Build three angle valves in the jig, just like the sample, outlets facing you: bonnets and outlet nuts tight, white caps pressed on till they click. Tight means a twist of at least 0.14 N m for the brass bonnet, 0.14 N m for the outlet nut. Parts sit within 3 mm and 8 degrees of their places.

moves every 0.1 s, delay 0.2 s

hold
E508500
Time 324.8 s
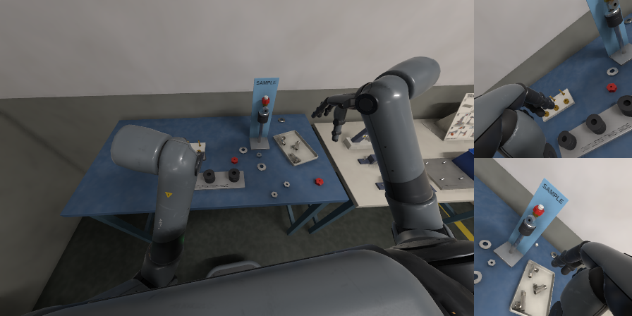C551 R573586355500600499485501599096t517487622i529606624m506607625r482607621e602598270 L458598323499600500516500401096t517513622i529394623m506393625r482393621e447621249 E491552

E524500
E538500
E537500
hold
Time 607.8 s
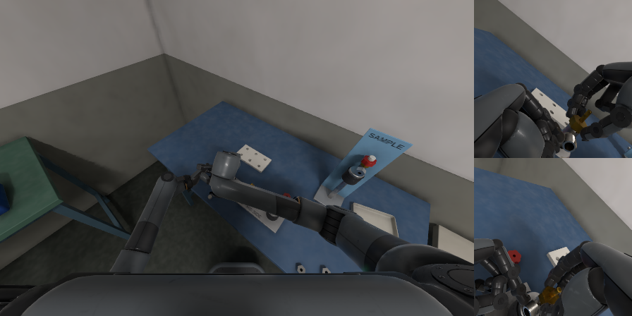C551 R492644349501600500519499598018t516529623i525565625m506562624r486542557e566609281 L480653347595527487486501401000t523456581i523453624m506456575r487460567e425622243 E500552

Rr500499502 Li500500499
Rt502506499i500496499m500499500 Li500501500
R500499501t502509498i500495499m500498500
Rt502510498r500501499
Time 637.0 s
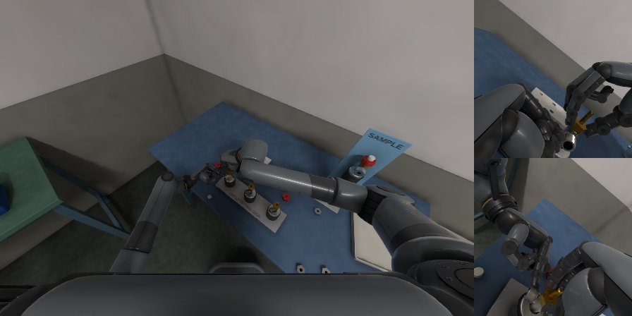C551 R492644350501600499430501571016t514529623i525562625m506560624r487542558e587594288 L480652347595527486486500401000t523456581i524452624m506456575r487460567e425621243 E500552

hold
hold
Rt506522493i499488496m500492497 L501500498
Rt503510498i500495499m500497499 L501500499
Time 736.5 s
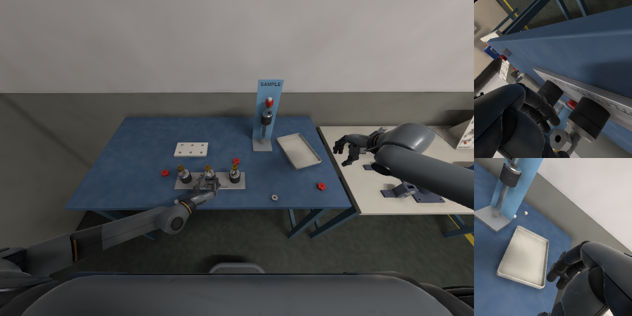C551 R600617347501600500502500600043t516517623i526577624m506576624r487540567e625547238 L465651342500499600406466500035t517479623i526427625m506427625r487459567e383591254 E500552

L501500503500500451500
L501500504500501448500
L501501503501501458500
L501500502501500479500
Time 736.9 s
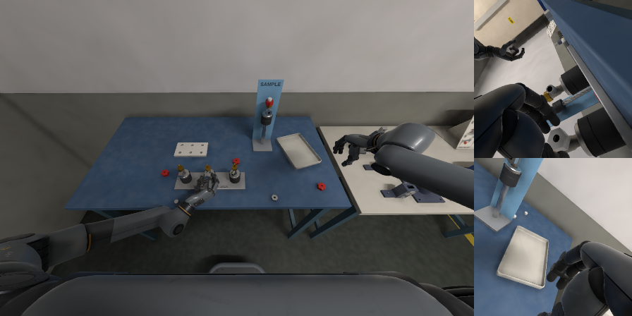C551 R600617347501600500502500600043t516517623i526577624m506576624r487540567e625547238 L465651344500499600404527500035t517479623i526427625m506427625r487459567e386593261 E500552

hold
hold
hold
hold
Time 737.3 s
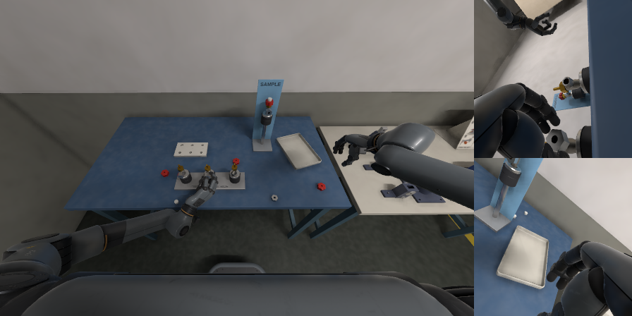C551 R600617347501600500502500600043t516517623i526577624m506576624r487540567e625547238 L465651344501498600415553501035t517479623i526427625m506427625r487459567e392600263 E500552

Lt500499500i500502500m500503500
Lt500493500i499508500m500508500
L500500500t500490500i499510500m500506500
Lt500496500i500505500m500506500
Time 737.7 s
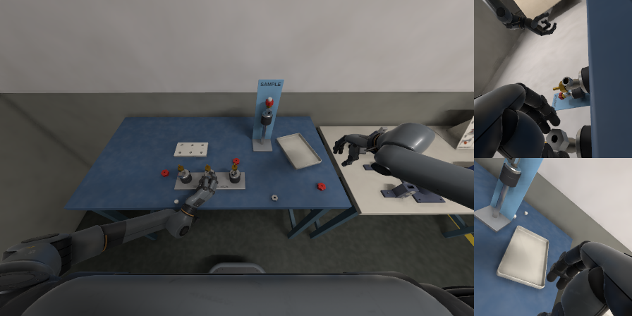C551 R600617347501600500502500600043t516517623i526577624m506576624r487540567e625547238 L465651344500498600415553501034t517478623i526428625m506428625r487459567e392600262 E500552

Lt500501500i500501500m500501500
L500500500499500503500t500496499i500503499m500503499r500500499
L500500500499500521500t501489497i500506498m500505498r500500497
L499500500500500541500t501485496i499507498m500506497
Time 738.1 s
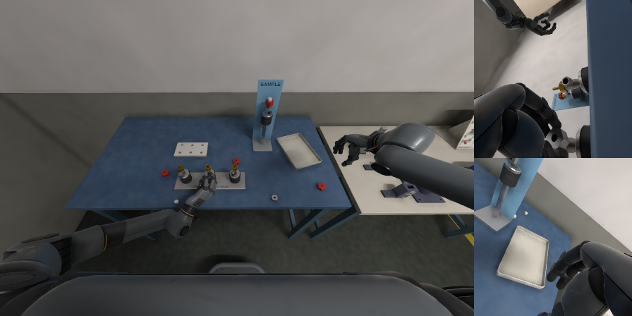C551 R600617347501600500502500600043t516517623i526577624m506576624r487540567e625547238 L465651344500499600415552501025t517475624i525433625m506435625r487459567e392600263 E500552

L499499500500500550500r500500497
L500499500500500549500t501486497i499509498m500507498r500500497
L500499499500501537500r500500497e492495483
L500499499499501525500r500500497
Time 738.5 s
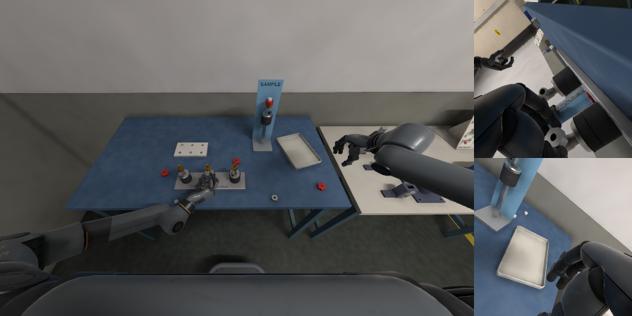C551 R600617347501600500502500600043t516517623i526577624m506576624r487540567e625547238 L465651345500499600400495500020t517472623i525435624m506436624r487459563e385592261 E500552

L500499500500500520500t500487496m500507497r500500497
L500500500500500518500
L500500500500500518500r500499497e510520471
L500499500501500517500e516525465
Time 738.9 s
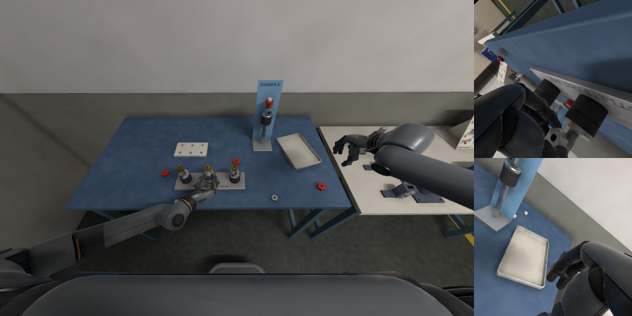C551 R600617347501600500502500600043t516517623i526577624m506576624r487540567e625547238 L465651345501499600410456500020t517472623i525435625m506436624r487459559e383592254 E500552

L500498499501500516500
L500498500501500516500i499507498r500499499
L500500500500500516500
L499500500500499516500
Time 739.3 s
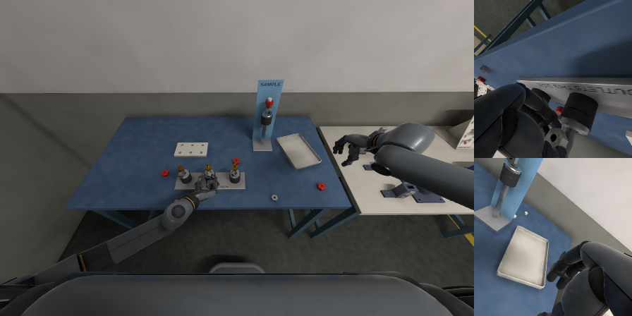C551 R600617347501600500502500600043t516517623i526577624m506576624r487540567e625547238 L465650345502499600423436501020t517472623i525435625m506436624r487458557e388600242 E500552

L499500499500499516500
L500500499500500515500
L500499500500500523500
L500499500500499538500
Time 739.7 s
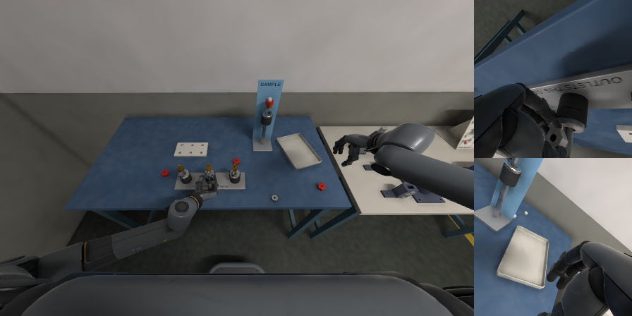C551 R600617347501600500502500600043t516517623i526577624m506576624r487540567e625547238 L465651345501499600440420500020t517472623i525435625m506436624r486458557e386596251 E500552

L501499500500500549500
L501499500500500552500
L501500500500499552500
L501500499500499552500
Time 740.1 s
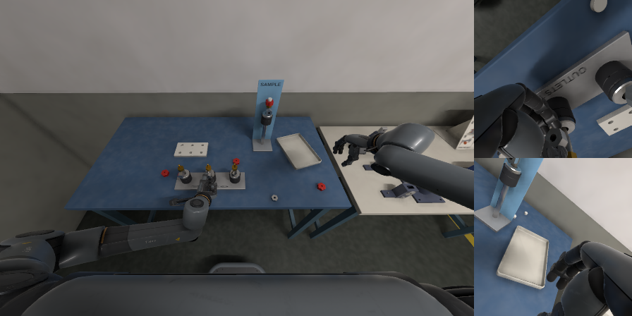C551 R600617347501600500502500600043t516517623i526577624m506576624r487540567e625547238 L465650345502499600496400499020t517472623i525435625m506436624r486458557e390596264 E500552

L501500500500499552500
L501500500500499551500
L501499500500499540500
L501499500500499519500
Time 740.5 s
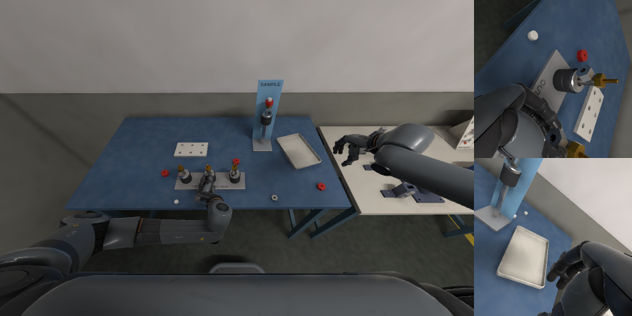C551 R600617347501600500502500600043t516517623i526577624m506576624r487540567e625547238 L465651345502500600568426498020t517472623i525436625m506436624r486458557e405603276 E500552

hold
Lt501489498i500506498m500506498r500499500
Lt501492498i500505498m500505498
hold
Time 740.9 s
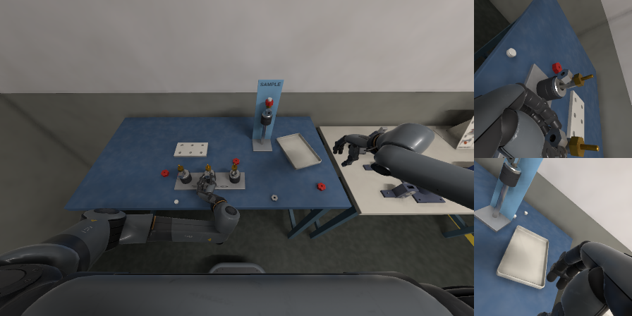C551 R600617347501600500502500600043t516517623i526577624m506576624r487540567e625547238 L465650345501500600585447499020t517472623i525436625m506436624r486458556e412605279 E500552

Lt501491498i500504499
L500500499
hold
hold
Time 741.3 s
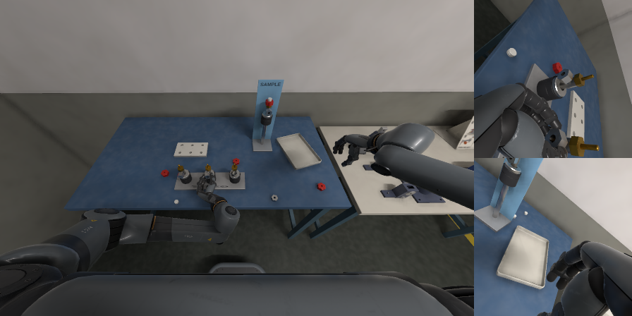C551 R600617347501600500502500600043t516517623i526577624m506576624r487540567e625547238 L465650345501500600584446499020t517473623i525436624m506436624r486457556e412605279 E500552

hold
L500500499t500495499i500502499m500503499
L500500498t499500500i500501500m500501500
Lt500501500i500499500m500499500
L500499498500500497500t500502500i500498500m500498500
L499500497500500479500t500502500i500497500m500498500
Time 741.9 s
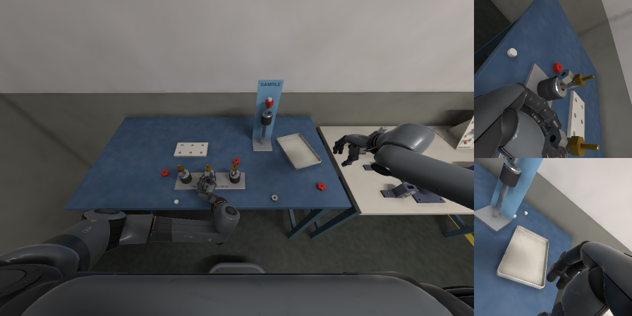C551 R600617347501600500502500600043t516517623i526577624m506576624r487540567e625547238 L465651345501500600584446499021t517473623i525435624m506435625r486457556e412605279 E500552

L499500496500500459500t500503500i500497500m500497500
L499499495500500450500t500504500i501494500m500494500r500502504
L499499495501500449500r500503506
L499500497501500449500t500503500r500502507
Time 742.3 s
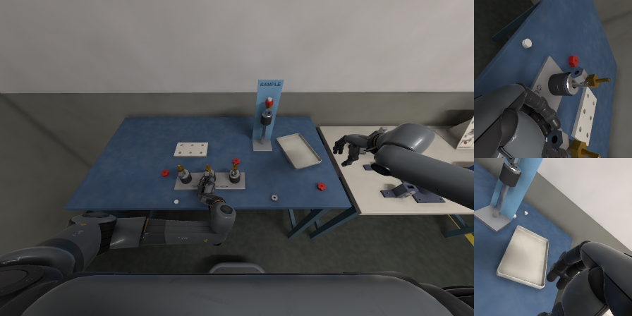C551 R600617347501600500502500600043t516517623i526577624m506576624r487540567e625547238 L465651344501500600563423499027t516475623i525432624m506433625r486457556e406604275 E500552

L499500499500501448500r500501506
L500500500501501448500
L500500500501501450500r500500503
L499500499500502462500
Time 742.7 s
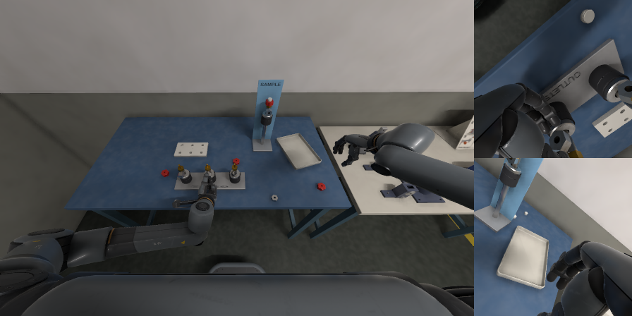C551 R600617347501600500502500600043t516517623i526577624m506576624r487540567e625547238 L465650342500499600490400499035t516479623i526427624m506427625r487459564e391597264 E500552

L499501499500502475500
L499501500501501480500
L500501500501501480500
L500501500500501480500e505509479
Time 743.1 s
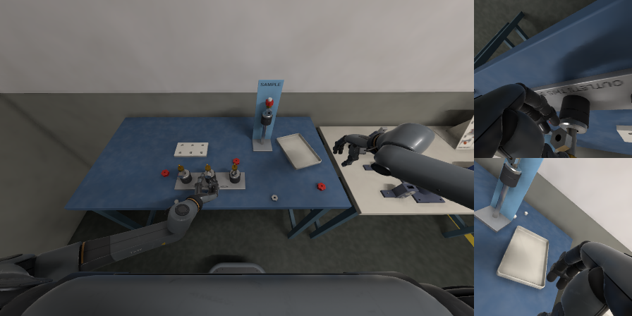C551 R600617347501600500502500600043t516517623i526577624m506576624r487540567e626547238 L465650342501499600437423500036t516479623i526427624m506427625r487460567e385595251 E500552

L499502500500500482500e498498498
L499502501500500482500
L499501502500500482500
L500500502500501481500
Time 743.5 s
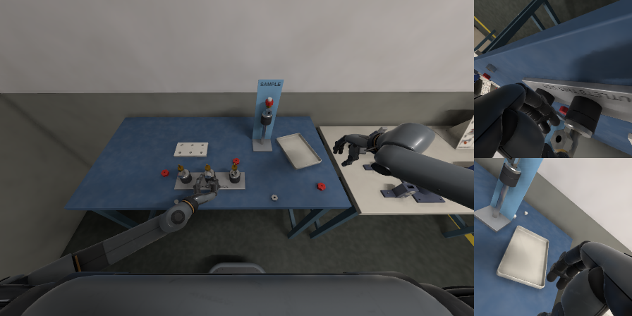C551 R600617347501600500502500600043t516517623i526577624m506576624r487540567e625547238 L465651342501498600417444500036t516479623i526427624m506427625r487459567e386598243 E500552

L500500501500501481500
L500499500500500477500
L500500502500500465500
L501500504500500454500
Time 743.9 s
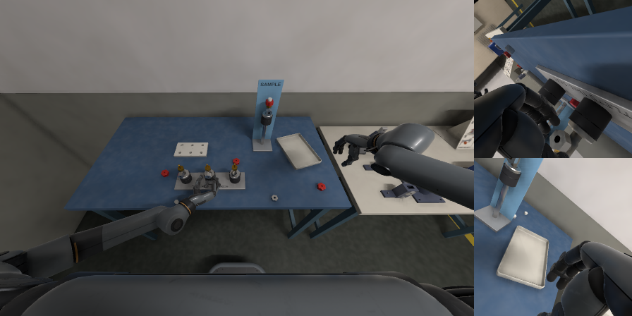C551 R600617347501600500502500600043t516517623i526577624m506576624r487540567e625547238 L465651342501498600405469500036t516479623i526427624m506427625r487459567e383592253 E500552

L501500505500501449500
L501501504500501455500
L501501501500500474500
hold
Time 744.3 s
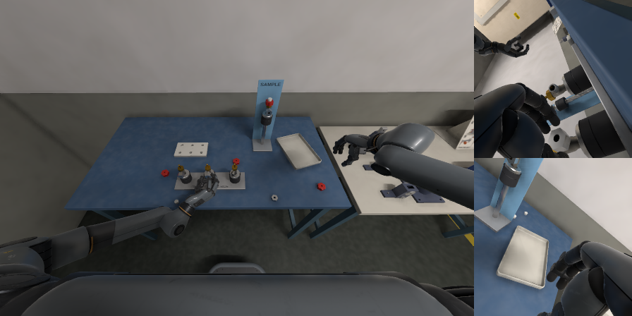C551 R600617347501600500502500600043t516517623i526577624m506576624r487540567e625547238 L465651344500499600405532501036t516479623i526427624m506427625r487459567e388596260 E500552

hold
hold
L500500501
hold
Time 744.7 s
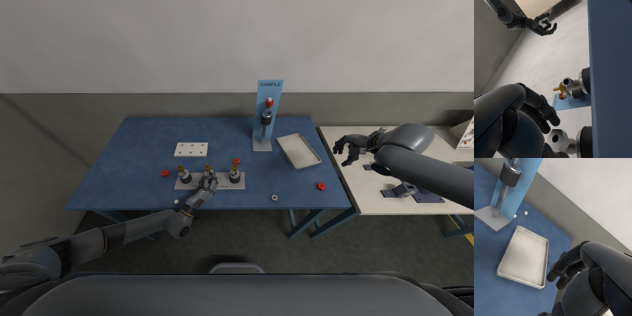C551 R600617347501600500502500600043t516517623i526577624m506576624r487540567e625547238 L465651344501499600415553501036t516479623i526427624m506427625r487459567e392600261 E500552

L500500501
L500500501
L500500501
hold
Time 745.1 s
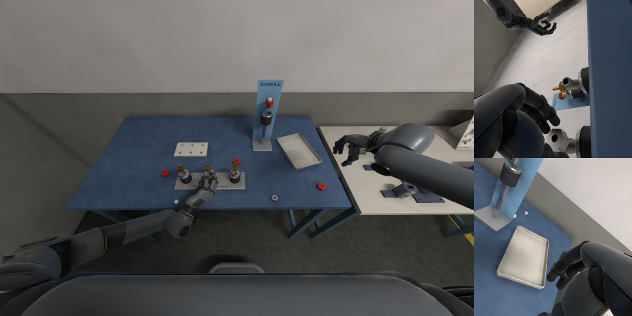C551 R600617347501600500502500600043t516517623i526577624m506576624r487540567e625547238 L465651344500499600415553501036t516479623i526427624m506427625r487459567e392600261 E500552

hold
Lt500499500m500501500
L500500501t500494500i499506500m500505500
Lt500490500i499510500
Li499507500m500505500
Lt501500500i500505500m500505500
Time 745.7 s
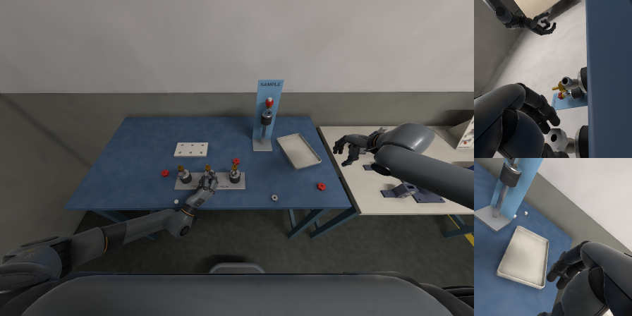C551 R600617347501600500502500600043t516517623i526577624m506576624r487540567e625547238 L465651345500499600415553501033t516478623i526428624m506429625r487459567e393601261 E500552

L500499500500500503500t501501500i500501500m500501500
L500499500500500522500t501495499i500504499m500502499r500500499
L499500500500500541500t501487497i500505498m500504498r500500497
L499499500500500550500t501483496i499507498m500506498
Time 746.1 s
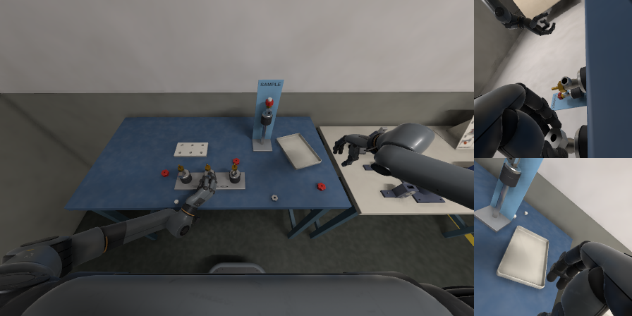C551 R600617347501600500502500600043t516517623i526577624m506576624r487540567e625547238 L465651345500499600414551501024t517475624i525434625m506434625r487459567e392600261 E500552

L499499500499500549500t501486496i499508498m500505498r500500497e484486484
L500499499499501536500t501486496i499509498m500506498r500500497
L500500499500501523500i499510498r500500497e499505482
L500500500500500517500r500500497
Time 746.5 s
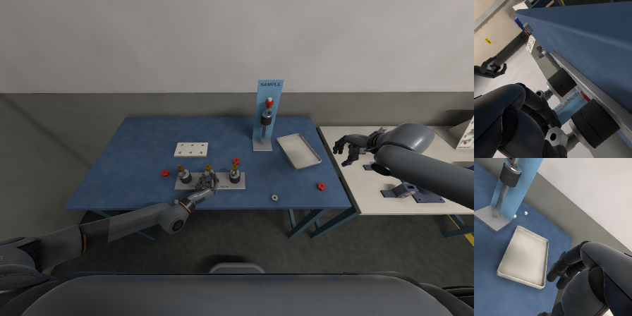C551 R600617347501600500502500600043t516517623i526577624m506576624r487540567e625547238 L465651345500499600401486500020t517471623i525434625m506435624r487459564e384592258 E500552

L499500500500500515500i499510497r500500497
L500500500500500515500t501489497i499508497m500504498
L501500500500500515500t500491498i499507498m500503499r500499497
L501498500501500514500e524527462
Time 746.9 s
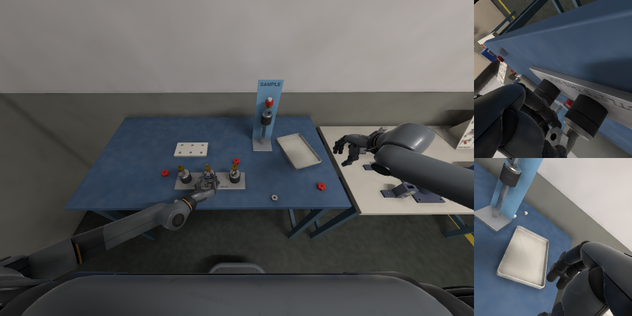C551 R600617347501600500502500600043t516517623i526577624m506576624r487540567e625547238 L465651345501499600410457501019t517471623i525435625m506436624r487459560e384595250 E500552

L500498500501500513500t501488497i499508498m500504499e513514482
L499499500501500512500t501487496r500499499
L499501500500499513500t501487496i499510497m500505498
L499501500500499513500
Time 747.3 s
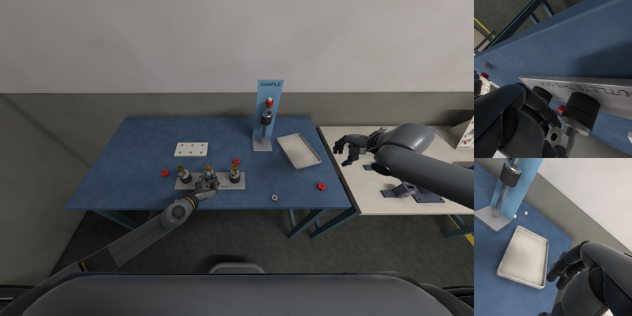C551 R600617347501600500502500600043t516517623i526577624m506576624r487540567e625547238 L465650345502499600421439501019t516471623i525434625m506436624r487458557e391604238 E500552

L499501500500500512500r500499500
L499500500500500512500t501491498i499508498m500502499
L499500500500500512500i499507498
L500500500500500511500
